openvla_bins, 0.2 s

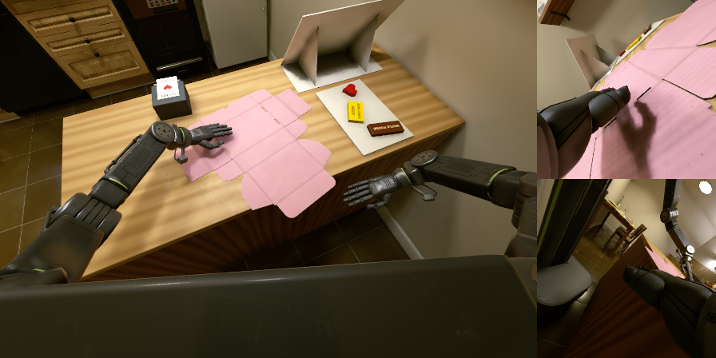R 331 74 727, -20 51 84, -95 10 -28, 38, tips 44 74 63, 23 121 81, 4 129 86, -14 122 82, -32 103 72. L -198 -113 781, 18 34 92, -77 64 -9, 38, tips 44 -74 62, 23 -120 82, 4 -129 86, -15 -122 82, -33 -104 71. Base. Head -4 61. Camera 1463, 0 -48 -88

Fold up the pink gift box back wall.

93 134 133 129 130 135 123 128 128 128 128 128 128 128 128 128 128 128 128 128 128 128 129 131 136 128 128 128 121 128 128 128 128 128 128 128 128 128 128 128 128 128 128 128 128 128 128 128 128
